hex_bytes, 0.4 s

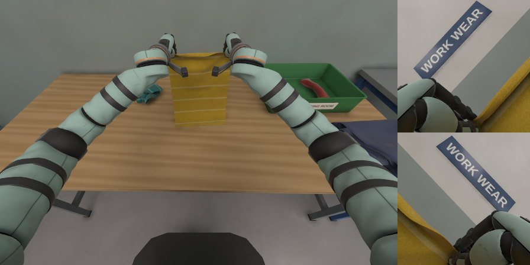R 100 246 563, -5 69 72, -4 -72 69, 0, tips 14 32 105, 19 43 106, 4 45 105. L -92 248 563, 5 69 72, -5 72 -69, 0, tips 13 -30 106, 19 -42 105, 2 -41 106. Base. Head 0 43. Camera 541, 0 79 62, 100 0 0

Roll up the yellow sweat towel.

8039B46FF6F1805801FFF8008008008008008008008008007F26436F2911800809FFF800800800800800800800800800800800800800800
